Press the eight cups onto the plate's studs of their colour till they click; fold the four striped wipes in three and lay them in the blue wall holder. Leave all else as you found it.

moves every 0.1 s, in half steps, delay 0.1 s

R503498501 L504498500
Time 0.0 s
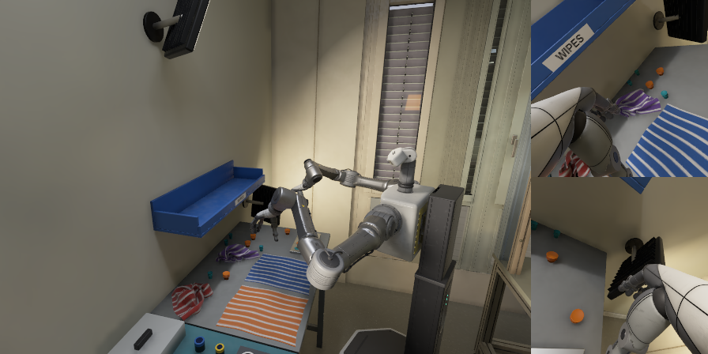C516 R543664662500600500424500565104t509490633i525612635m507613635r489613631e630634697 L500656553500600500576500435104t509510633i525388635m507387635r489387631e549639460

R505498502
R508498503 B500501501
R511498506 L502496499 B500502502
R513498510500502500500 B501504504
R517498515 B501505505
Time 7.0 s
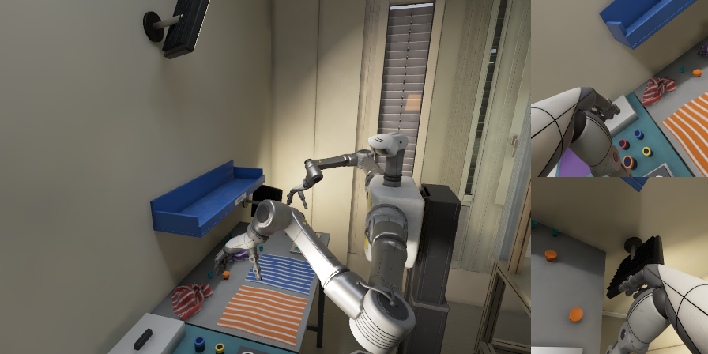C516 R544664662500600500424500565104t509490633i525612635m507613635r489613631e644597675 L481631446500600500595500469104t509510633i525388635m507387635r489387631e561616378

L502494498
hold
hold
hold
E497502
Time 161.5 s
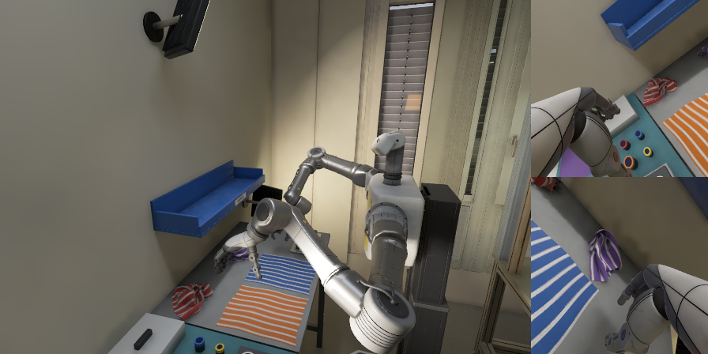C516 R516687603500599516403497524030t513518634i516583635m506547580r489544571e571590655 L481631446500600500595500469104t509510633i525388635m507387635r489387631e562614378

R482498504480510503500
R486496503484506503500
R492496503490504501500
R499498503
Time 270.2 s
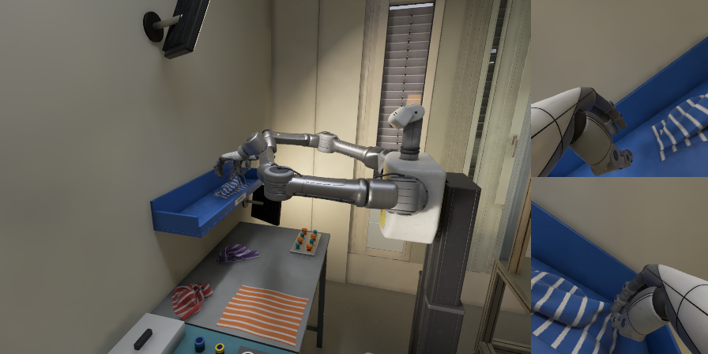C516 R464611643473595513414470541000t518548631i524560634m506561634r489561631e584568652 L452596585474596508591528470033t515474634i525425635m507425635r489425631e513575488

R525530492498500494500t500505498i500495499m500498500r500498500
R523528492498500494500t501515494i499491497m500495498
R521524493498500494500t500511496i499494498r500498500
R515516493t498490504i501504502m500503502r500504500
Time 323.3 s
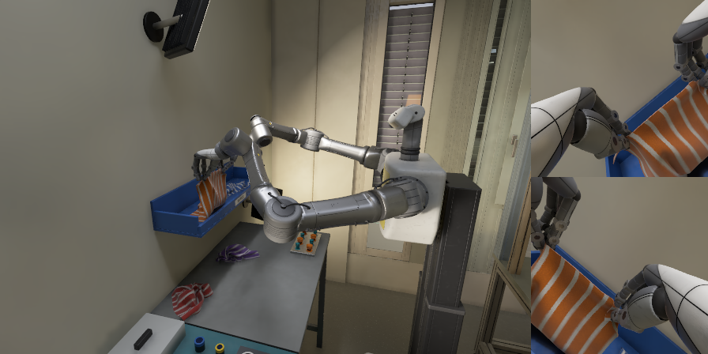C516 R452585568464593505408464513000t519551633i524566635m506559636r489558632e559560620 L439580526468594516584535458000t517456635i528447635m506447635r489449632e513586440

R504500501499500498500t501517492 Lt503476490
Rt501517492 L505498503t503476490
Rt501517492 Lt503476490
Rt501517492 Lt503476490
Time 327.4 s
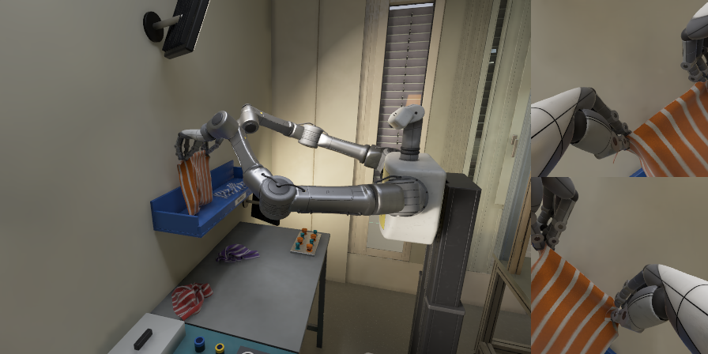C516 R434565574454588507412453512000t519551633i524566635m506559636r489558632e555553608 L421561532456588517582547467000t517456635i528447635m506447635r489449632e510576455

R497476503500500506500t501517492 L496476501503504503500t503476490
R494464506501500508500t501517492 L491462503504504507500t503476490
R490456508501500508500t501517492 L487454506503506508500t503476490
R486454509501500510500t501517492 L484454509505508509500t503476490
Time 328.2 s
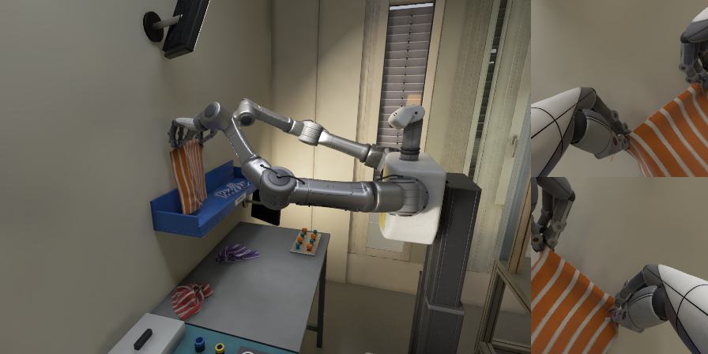C516 R427553576446584507417445511000t519551633i524566635m506559636r489558632e554549601 L414549534451584524576555464000t517456635i528447635m506447635r489449632e510570461

R486500509501500508500t501517492 L485496507503500508500t503476490
R497500505t501517492 L495496504t503476490
R505498503t501517492 Lt503476490
Rt501517492 Lt503476490
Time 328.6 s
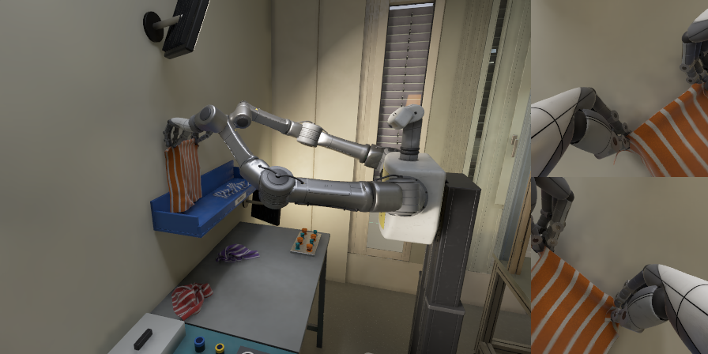C516 R423553577442581508420441511000t519551633i524566635m506559636r489558632e553550599 L409548535447581526573559465000t517456635i528447635m506447635r489449632e510570463

Rt501517492 Lt503476490
Rt501517492 Lt503476490
Rt501517492 Lt503476490
Rt501517492 Lt503476490
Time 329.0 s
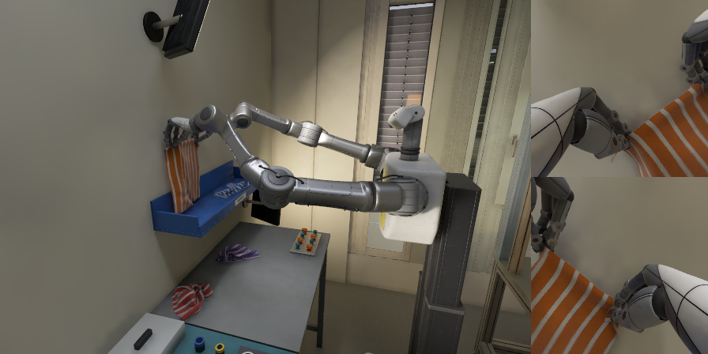C516 R423553577441581508420441511000t519551633i524566635m506559636r489558632e553550598 L409548535447581526573559465000t517456635i528447635m506447635r489449632e510570463

R507498502t501517492 L504498501t503476490
Rt501517492 Lt503476490
Rt501517492 Lt503476490
Rt501517492 Lt503476490
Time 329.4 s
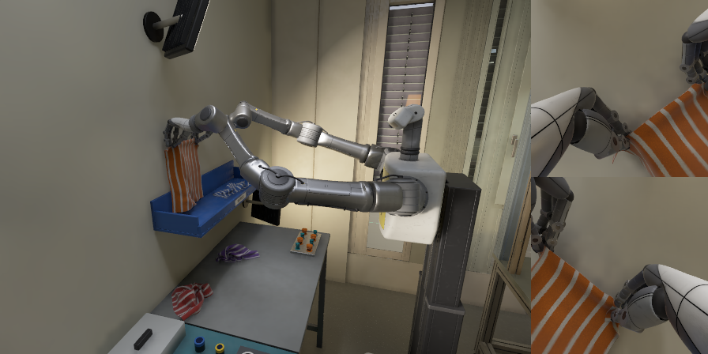C516 R423553577441581508420441511000t519551633i524566635m506559636r489558632e553550598 L409548535447581526573559465000t517456635i528447635m506447635r489449632e510570463

Rt501517492 Lt503476490
Rt501517492 Lt503476490
Rt501517492 Lt503476490
Rt501517492 Lt503476490
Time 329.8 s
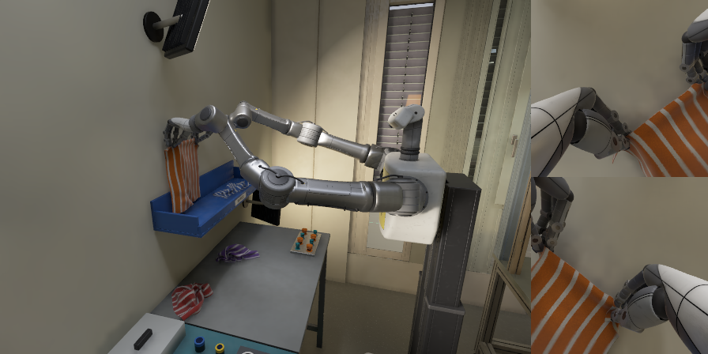C516 R423553577441581508420441511000t519551633i524566635m506559636r489558632e553550598 L409548535447581526573559465000t517456635i528447635m506447635r489449632e510570463

Rt501517492 Lt503476490
Rt501517492 Lt503476490
Rt501517492 Lt503476490
Rt501517492 Lt503476490
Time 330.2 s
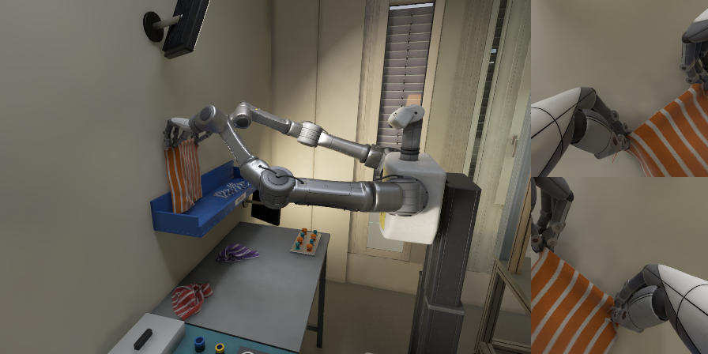C516 R423553577441581508420441511000t519551633i524566635m506559636r489558632e553550598 L409548535447581526573559465000t517456635i528447635m506447635r489449632e510570463

Rt501517492 Lt503476490
Rt501517492 Lt503476490
Rt501517492 Lt503476490
Rt501517492 Lt503476490
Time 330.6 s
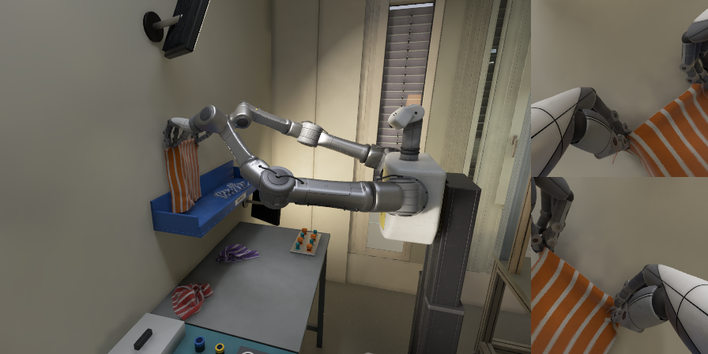C516 R423553577441581508420441511000t519551633i524566635m506559636r489558632e553550598 L409548535447581526573559465000t517456635i528447635m506447635r489449632e510570463

Rt501517492 Lt503476490
Rt501517492 Lt503476490
Rt501517492 Lt503476490
Rt501517492 Lt503476490
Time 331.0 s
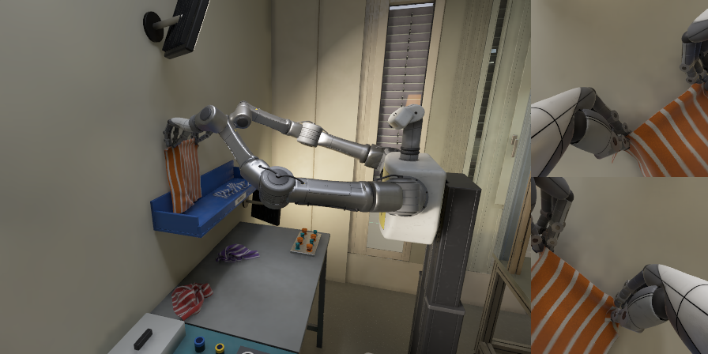C516 R423553577441581508420441511000t519551633i524566635m506559636r489558632e553550598 L409548535447581526573559465000t517456635i528447635m506447635r489449632e510570463

Rt501517492 Lt503476490
Rt501517492 Lt503476490
Rt501517492 Lt503476490
Rt501517492 Lt503476490
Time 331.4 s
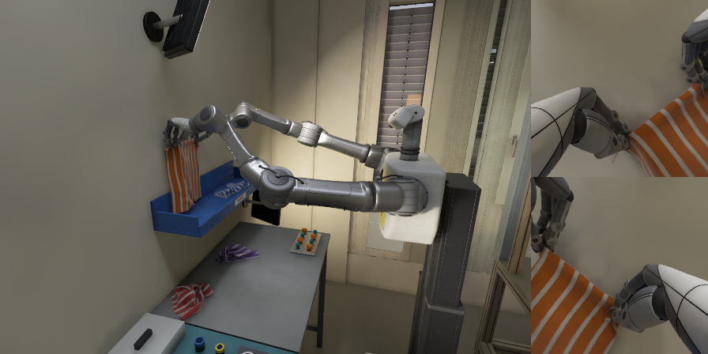C516 R423553577441581508420441511000t519551633i524566635m506559636r489558632e553550598 L409548535447581526573559465000t517456635i528447635m506447635r489449632e510570463

Rt501517492 Lt503476490
Rt501517492 Lt503476490
Rt501517492 Lt503476490
Rt501517492 Lt503476490
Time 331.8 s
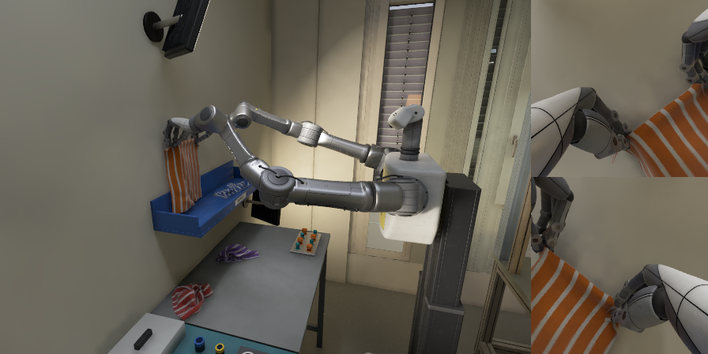C516 R423553577441581508420441511000t519551633i524566635m506559636r489558632e553550598 L409548535447581526573559465000t517456635i528447635m506447635r489449632e510570463

Rt501517492 Lt503476490
R509500501t501517492 L506500500t503476490
R513508500t501517492 L508506499t503476490
R516516499499502498500t501517492 L512514498499500498500t503476490
R522522497500502494500t501517492 L520522496497500497500t503476490e500512487
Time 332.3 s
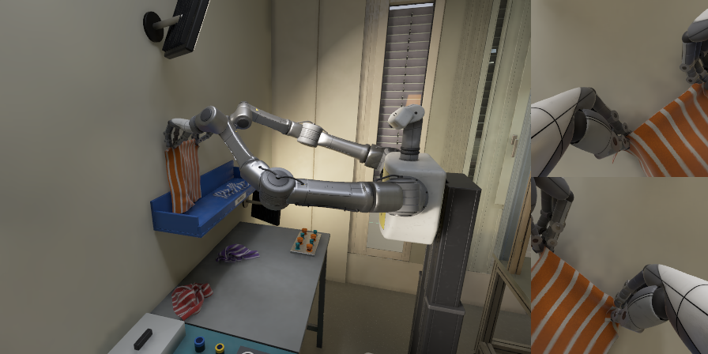C516 R423554577441581508420441511000t519551633i524566635m506559636r489558632e553550600 L410549535447581526573559465000t517456635i528447635m506447635r489449632e510571463

R530522494499500492500t501517492 L527526493496500493500t503476490e501512483
R537520492499500492500t501517492 L533522491496500493500t503476490e501512483
R539518491499500492500t501517492 L537518492495500491500t503476490e500508487
R539516491499500490500t501517492 L539516489495500491500t503476490e501504483
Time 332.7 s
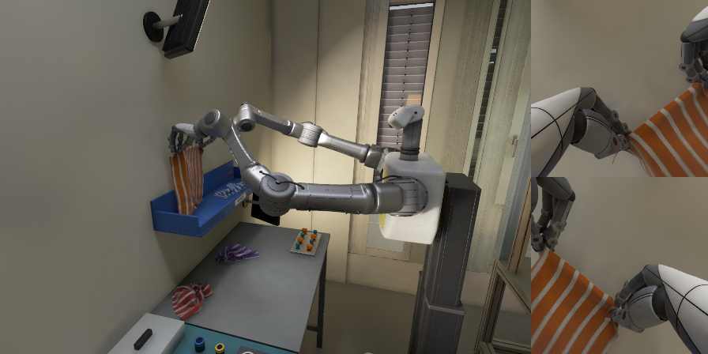C516 R429559576446583508417445512000t519551633i524566635m506559636r489558632e555551605 L415555533450583524575555464000t517456635i528447635m506447635r489449632e510574458

R539516489496500489500t501517492e500512513 L537514490497500491500t503476490e504504486
R537518490496500489500t501517492 L537518490497500491500t503476490
R535520491499500490500t501517492 L535520491494502489500t503476490
R534522493499500492500t501517492 L533522491495502491500t503476490
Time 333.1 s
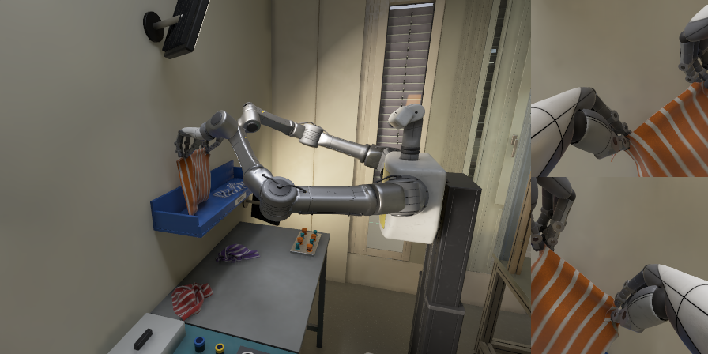C516 R436563573452587507414451513000t519551633i524566635m506559636r489558632e556552610 L422559531455587522578550463000t517456635i528447635m506447635r489449632e511576453

R534524493499500492500t501517492 L531524492497500492500t503476490
R532526494499500492500t501517492 L530528494497500492500t503476490
R529528492499500492500t501517492 L530528494496500493500t503476490
R527528493497500492500t501517492 L527528493496500493500t503476490
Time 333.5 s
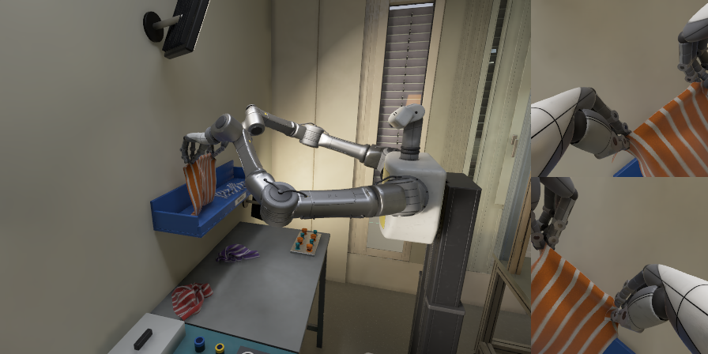C516 R442569571456590507411456513000t519551633i524566635m506559636r489558632e557554614 L428564530460589520581545461000t517456635i528447635m506447635r489449632e511578449

R527528493497500492500t501517492 L527528493496500493500t503476490
R527528493498500494500t501517492 L527528493497500492500t503476490
R530530494500500494500t501517492 L529528492498500494500t503476490
R529528492500500494500t501517492 L529528492496500495500t503476490
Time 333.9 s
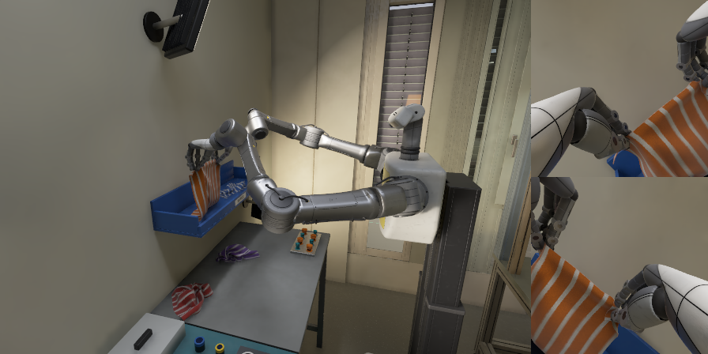C516 R447575570460591506410460513000t519551633i524566635m506559636r489558632e558556617 L433571528464592518583540461000t517456635i528447635m506447635r489449632e512581445

R527526493499500492500t501517492 L527526493496502495500t503476490
R523524494t501517492 L523524494497502492500t503476490
R522522497498500494500t501517492 L520520496498500494500t503476490
R518516498t501517492 L516516499t503476490
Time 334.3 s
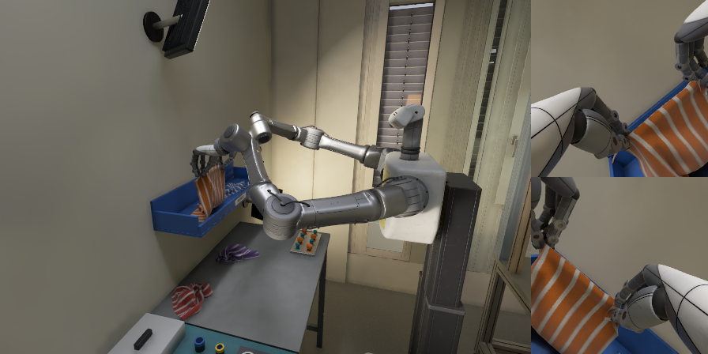C516 R451581568464593506408463513000t519551633i524566635m506559636r489558632e559557619 L438577526468593516584536459000t517456635i528447635m506447635r489449632e513585442

R512510498499500496500t501517492 L513510500499500498500t503477490
R508502499t501517492 L508502499t503477490
Rt501517492 Lt503477490
Rt501517492 Lt503477490
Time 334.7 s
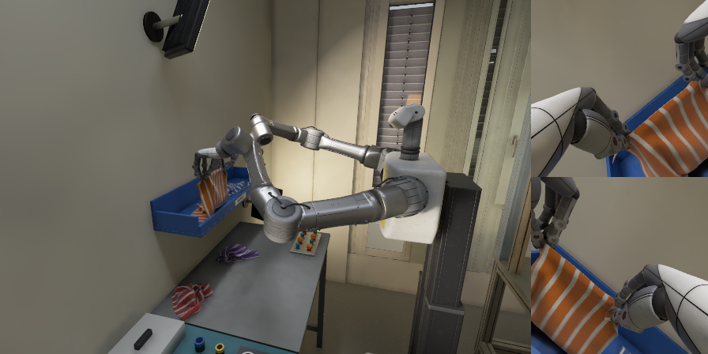C516 R453583568466594505407466514000t519551633i524566635m506559636r489558632e559558620 L439579526469594516584535459000t517456635i528447635m506447635r489449632e513586440

Rt501517492 Lt503477490
Rt501517492 Lt503477490
Rt501517492 Lt503476490
Rt501517492 Lt503476490
Rt501517492 Lt503477490
Rt501517492 Lt502481493i494511496m500505498
Rt501517492 L503496497t502485495i495509496m500504498
Rt501517492 L502496493t501488496i496508497m500503499
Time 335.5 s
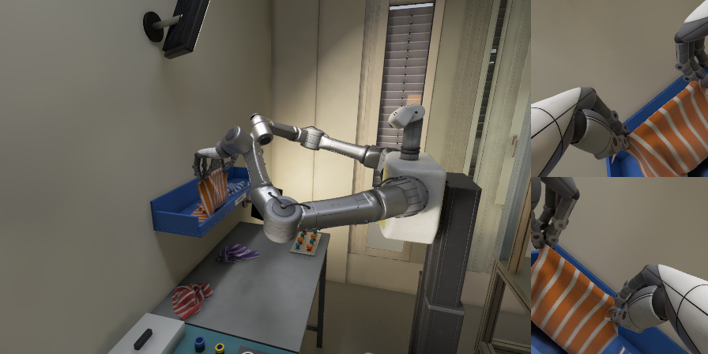C516 R453583567466594505407466514000t519551633i524566635m506559636r489558632e559558620 L439579526469594516584535459000t517456635i526446636m506447635r489449632e513586440

Rt501517492 L501496491t501489497
Rt501517492 L501498491t501490497i498507498m500502499
Rt501517492 L501496491t501491497
Rt501517492 L499496492t501492498i498507498
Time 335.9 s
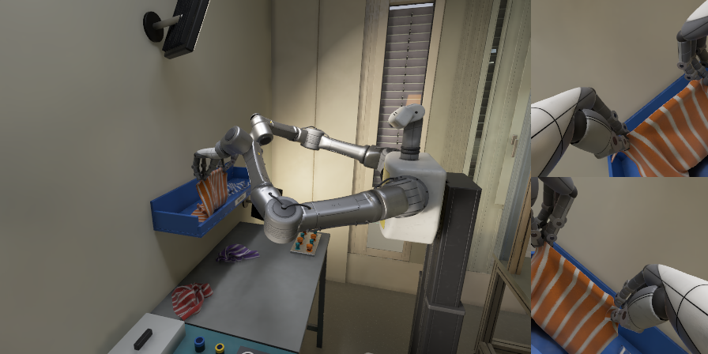C516 R453583567466594505407466514000t519551633i524566635m506559636r489558632e559558620 L439579524469594516584535459000t517457635i526445636m506447635r489449632e514586439

Rt501517492 L499496492
Rt501517492 L499498492t501493498
Rt501517492 L501496489i497508497m500502499
Rt501517492 L501496489t501494498
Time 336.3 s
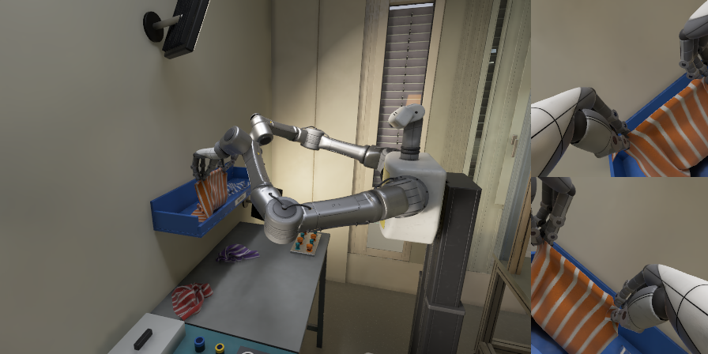C516 R453583567466594505407466514000t519552633i525566635m506559636r489558632e559558620 L438579523469594516584535459000t517456635i527443637m506447636r489449632e514586439

Rt501517492 L498496488
Rt501517492 L499498490
Rt501517492 Lt501493498
Rt501517492 Lt501493498
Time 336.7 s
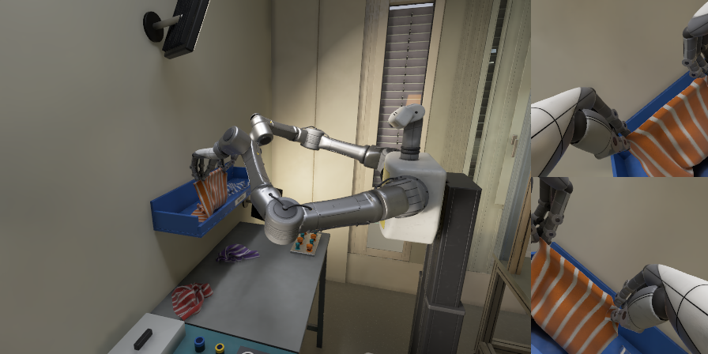C516 R453583567466594505407466513000t519552633i525566635m506559636r489558632e559558620 L438578522469594516584535459000t517457635i526443636m506446636r489449632e514586438

Rt501517492
Rt501517492 Lt501493498
Rt501517492
Rt501517492
Rt501517492 L503496495
Rt501517492 L501496491
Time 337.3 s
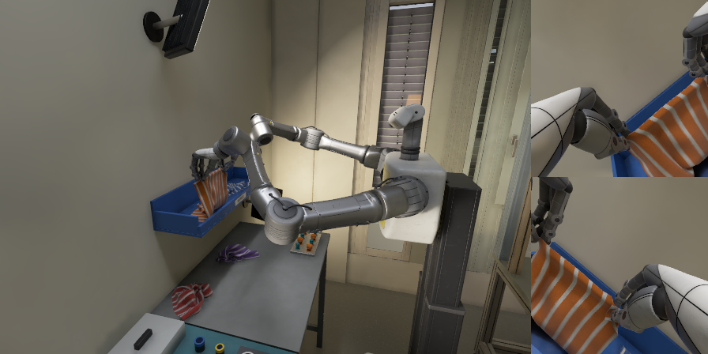C516 R453583567466594505407466513000t519552633i525566635m506559636r489558632e559558620 L438578522469594516584535459000t517457635i526443636m506446636r489449632e514586437

Rt501517492 L499496490
Rt501517492 L499498492
Rt501517492 L499498492
Rt501517492 L501498491
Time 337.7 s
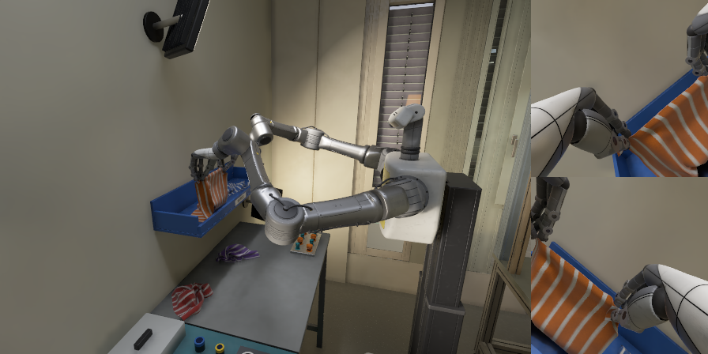C516 R453583567466594505407466514000t519552633i525566635m506559636r489558632e559558620 L437578520469594516584535459000t517456635i526443636m506449635r489449632e514586437

Rt501517492 L501496491
Rt501517492 L501496489
Rt501517492 L499496490
Rt501517492 L499496490
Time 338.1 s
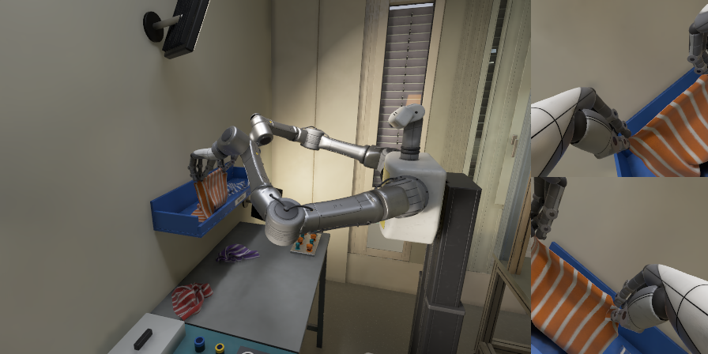C516 R453583567466594505407466514000t519552633i524566635m506559636r489558632e559558620 L437578518469594516584535459000t517456635i526445636m506448635r489449632e515586436

Rt501517492 L503496495i499505498
Rt501517492
Rt501517492
Rt501517492 L503498501t500498499i499500500m500497500r500496500
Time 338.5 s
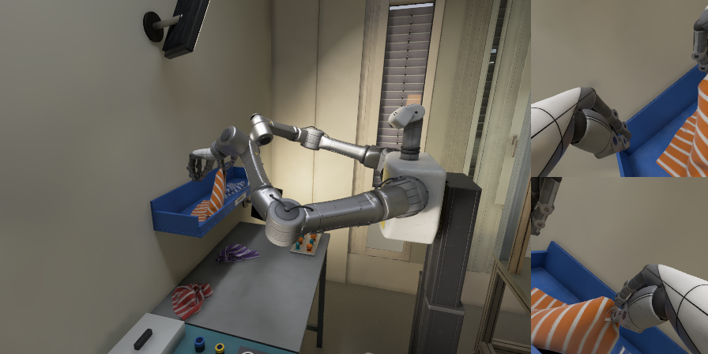C516 R453583568466594505407466514000t519552633i524566635m506559636r489558632e559558620 L436578517469594516584535459000t517456635i526446635m506448635r489449632e515586435

Rt501517492
Rt501517492 Lt500497499m500498500
Rt501517492 Lt500496499i499502499
Rt501517492 Lt500495499
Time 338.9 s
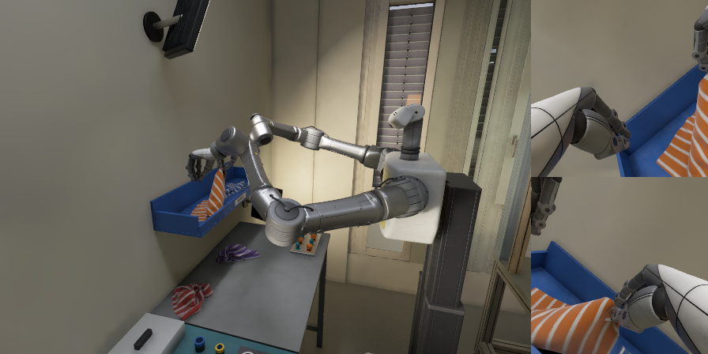C516 R453583568466594505407466514000t519552633i524566635m506559636r489558632e559558620 L436578517469594516584535459000t518455634i525445636m506446635r489445632e515586435

Rt501517492
Rt501517492
Rt501517492 Lt500497499
Rt501517492
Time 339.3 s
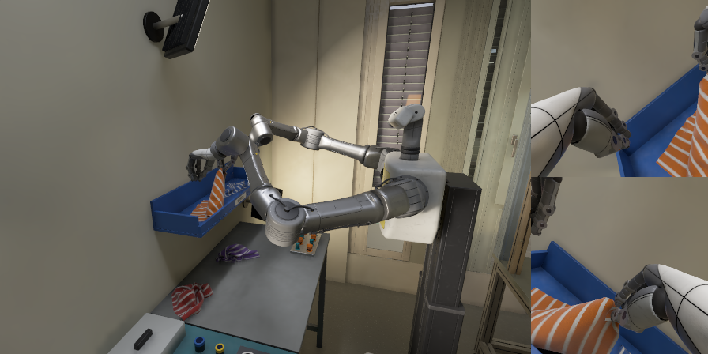C516 R453583567466594505407466514000t519552633i524566635m506559636r489558632e559558620 L436578517469594516584535459000t518455634i525444636m506446635r489445632e515586435

Rt501517492
Rt501517492
Rt501517492
Rt501517492
Rt501517492
Rt501517492
Rt501517492
Rt501517492
Rt501517492
Rt501517492
Rt501517492
Rt501517492
Rt501517492
Rt501517492
Rt501517492
Rt501517492
Rt501517492 Lt500498499
Rt501517492
Rt501517492 Lt501497499m500501500
Rt501517492
Rt501517492
Rt501517492
Rt501517492
Rt501517492
Rt501517492
Rt501517492
Rt501517492
Rt501517492
Rt501517492
Rt501517492
Rt501517492
Rt501517492
Rt501517492
Rt501517492
Rt501517492
Rt501517492
Rt501517492
Rt501517492
Rt501517492
Rt501517492
Rt501517492
Rt501517492
Rt501517492
Rt501517492
Rt501517492
Rt501517492
Rt501517492
Rt501517492
Rt501517492
Rt501517492
Rt501517492
Rt501517492
Rt501517492
Rt501517492
Rt501517492
Rt501517492
Rt501517492
Rt501517492
Rt501517492
Rt501517492
Rt501517492
Rt501517492
Rt501517492
Rt501517492
Rt501517492
Rt501517492
Rt501517492
Rt501517492
Rt501517492
Rt501517492
Rt501517492
Rt501517492
Rt501517492
Rt501517492
Rt501517492
Rt501517492
Rt501517492
Rt501517492
Rt501517492
Rt501517492
Rt501517492
Rt501517492
Rt501517492
Rt501517492
R503496501t501517492 L506496500m500499500
R502482499500498500500t501517492 L513496489503502497500t499504500i500495500m501492501r500492501
R503462495500496500500t501517492 L520494479511504494500t497519501i502481501m500483502r500484501e510500472
R503440489499494498500t501517492 L530494463518508490500t495528500i502472501m500473501r500472500e518510454
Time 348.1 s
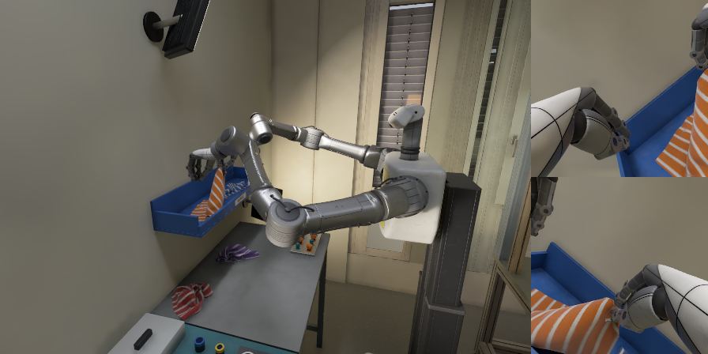C516 R453581568466594505407466513000t519552633i524566635m506559636r489558632e559558620 L437578516470594518585535459000t517457634i525442636m507441635r489440632e515586434

R501426485499494498500t501517492 L537494452523510488500t496524499i499479499m500481499r500481499e525518443
R499420485499494498500t501517492 L540494449525510485500t498513499i498488499m500486499r500489499
R500422487501494497500t501517492 L542496454527508485500r500494499
R503422489501492497500t501517492 L543500465527506485500i500498500m500496500
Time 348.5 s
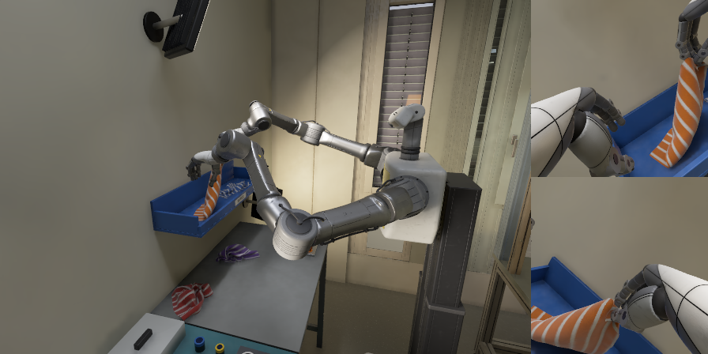C516 R452566564468595503406468509000t519552633i524566635m506559636r489558632e559551615 L445577507479592534585534460051t513483634i525416636m507417635r489417632e521588422

R506420492499492498500t501517492 L545504470526504483500
R512420492499494498500t501517492 L546506479526500483500
R518422490499494498500t501517492 L548510486526496483500
R526424489499492496500t501517492 L547514491523492482500
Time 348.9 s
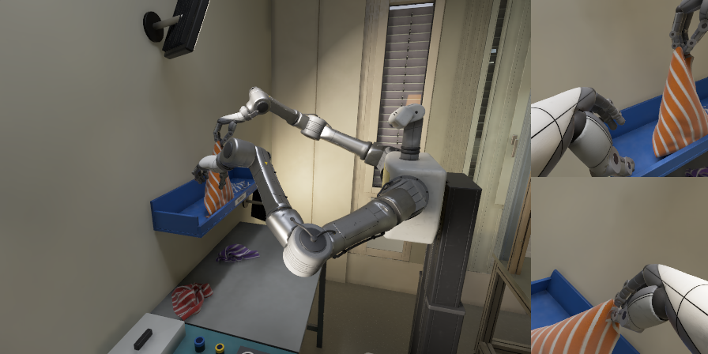C516 R453550562470595502405470504000t519552633i524566635m506559636r489558632e559543609 L454578502489585551588532465053t513484634i525415636m507414635r489413631e527593411

R532424489501492496500t501517492 L549516494523492482500
R541430491500492494500t501517492 L547516497523492482500
R549438490500490494500t501517492 L547516497523492482500
R562454490500488494500t501517492e507486502 L547516497522492482500
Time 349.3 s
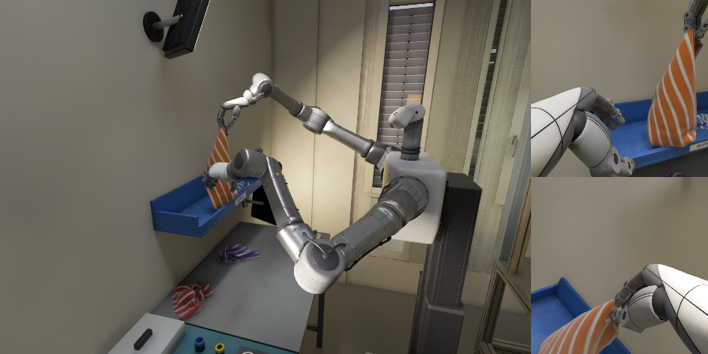C516 R460536559474596500404474498000t519552633i524566635m506559636r489558632e561535604 L463581501496576565594526476053t513484634i525415636m507414635r489413631e534601405

R573472491501488491500t501517492 L548516499522492482500
R577492491501488491500t501517492 L548516499523492482500
R579504491499488492500t501517493 L548518499524492484500
R578514489499488492500t501517493 L548518499524492484500
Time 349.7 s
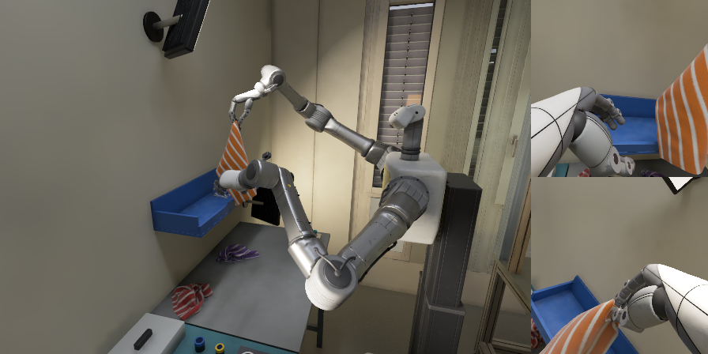C516 R474531556478598499403478490000t519552633i524566635m506559636r489558632e564532609 L473584500500564577598517486053t513484634i525415636m507414635r489413631e540609400

R577518489501488491500t501517492 L547518497522494482500
R571516491501490491500t501517492m500490496 L544516498520494485500
R563512492499490492500t501517492 L537514498518494485500
R549510494500492494500t501517493 L529510499513496489500
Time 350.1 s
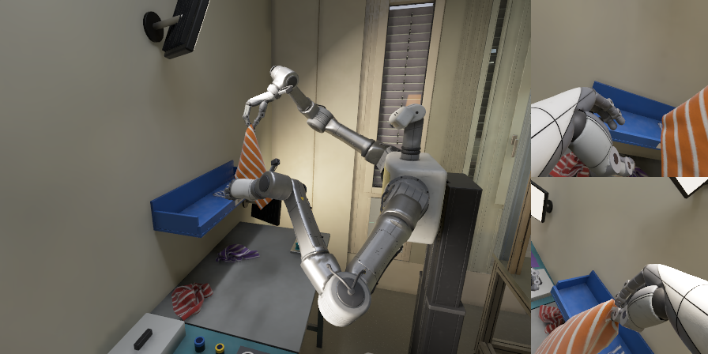C516 R489535554483599498403483482000t519552633i524566635m507560636r489558632e567534617 L482588500502551586599508494053t513484634i525415636m507414635r489413631e547618398

R535508497501494496500t501517493i499491497 L522508501508498493500
R519504500t501517492 L513502502505500496500
R509502501t501517492
R504500501499500498500t501517492 L503498501500500500500
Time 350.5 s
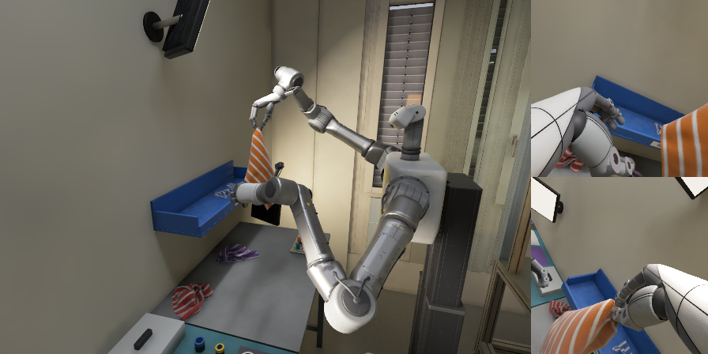C516 R494536553485599498403485479000t519552633i525566635m507560637r489558632e569535621 L485589500503546589600503495053t513484634i525415636m507414635r489413631e551623397

Rt502517492
Rt502517492
Rt502517492
Rt502517492
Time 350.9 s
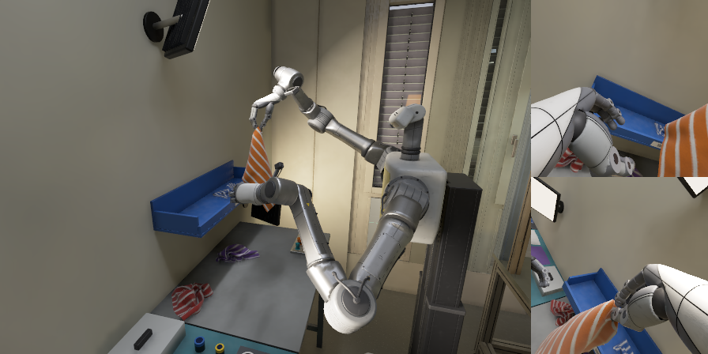C516 R494536553486599498403486479000t519552633i524566635m507560637r489558632e569535620 L485589500503546589600503495053t513484634i525415636m507414635r489413631e551623397

Rt502517492
Rt502517492
Rt502517492
Rt502517492
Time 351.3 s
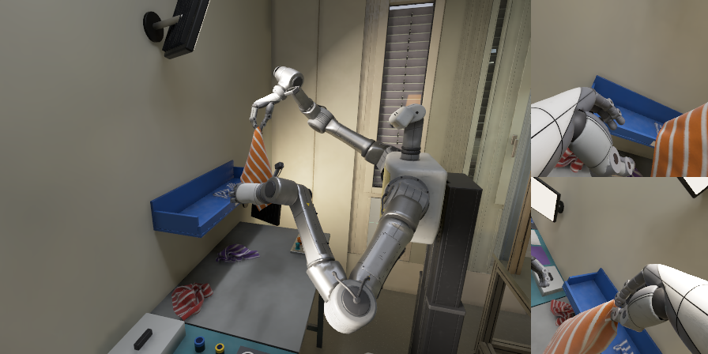C516 R494536553486599498403486479000t519552633i524566635m507560637r489558632e569535620 L485589500503546589600503495053t513484634i525415636m507414635r489413631e551623397

Rt502517492
Rt502517492
Rt502517492
Rt502517492
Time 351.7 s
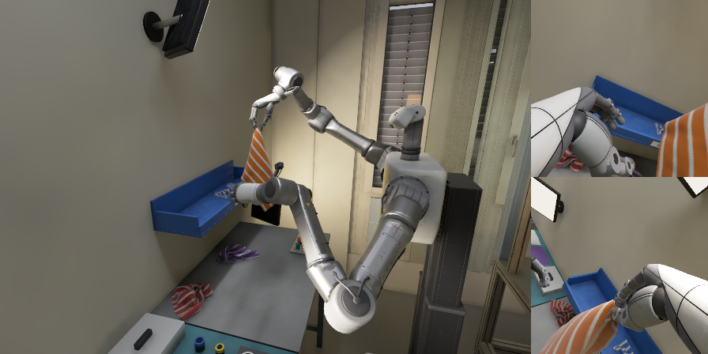C516 R494536553486599498403486479000t519552633i524566635m507560637r489558632e569535620 L485589500503546589600503495053t513484634i525415636m507414635r489413631e551623397

Rt502517492
Rt502517492
Rt502517492
Rt502517492
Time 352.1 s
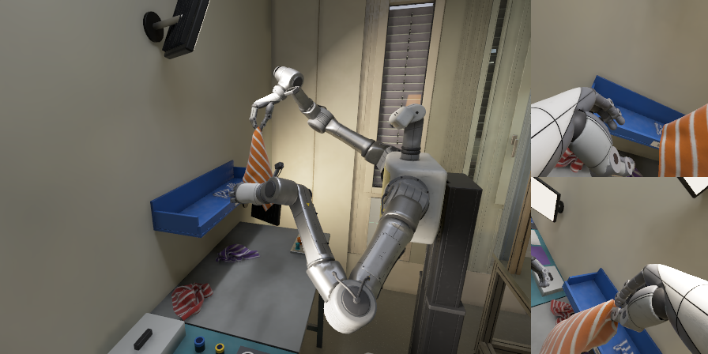C516 R494536553486599498403486479000t519552633i524566635m507560637r489558632e569535620 L485589500503546589600503495053t513484634i525415636m507414635r489413631e551623397

Rt502517492
Rt502517492
Rt502517492
Rt502517492
